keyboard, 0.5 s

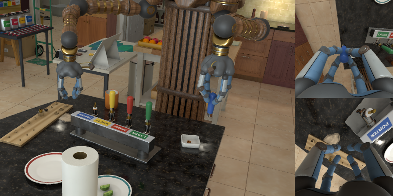R -339 687 1561, 0 100 0, -50 0 -86, 37, tips 0 -28 179, 28 0 178, -1 29 179, -29 0 179. L 295 500 1196, 0 100 0, -94 0 -34, 22, tips 0 21 178, 20 0 179, 0 -21 179, -21 0 178. Base. Camera 860, 3 40 92, 100 -8 0

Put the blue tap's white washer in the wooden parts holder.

R> d98 r37 s31 q14 x1 L> d1 x15
